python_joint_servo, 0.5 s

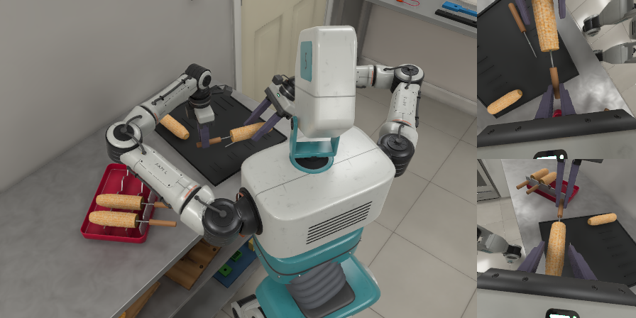R joints 94 49 -95 107 -62 50 -38, 462 -42 122, 6 70 -71, 100 -9 0, 61. L joints 106 30 -97 93 104 -91 -33, 476 123 130, 0 0 -100, -100 9 0, 15. Torso joints 329. Base. Camera -488 435 1134, 62 -28 -73, -42 -91 -2
right.servo_j([1.641, 0.862, -1.652, 1.859, -1.086, 0.867, -0.660])
right.gripper.move(0.061)
left.servo_j([1.857, 0.522, -1.694, 1.617, 1.817, -1.582, -0.582])
left.gripper.move(0.015)
torso.move(0.329)
base.move(0.000, 0.000, 0.000)

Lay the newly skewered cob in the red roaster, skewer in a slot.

right.servo_j([1.647, 0.882, -1.637, 1.860, -1.067, 0.890, -0.674])
left.servo_j([1.852, 0.608, -1.689, 1.638, 1.804, -1.598, -0.644])
left.gripper.move(0.000)
